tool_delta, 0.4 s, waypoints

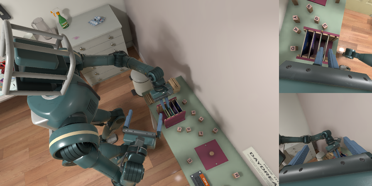R -61 619 267, 20 7 98, 98 -3 -20, 110. L 30 869 421, 19 89 -42, -91 1 -40, 15. Base. Camera 988, -12 85 51, 99 13 0

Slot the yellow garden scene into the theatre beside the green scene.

R500500500 L389456407499499500513 B500500500
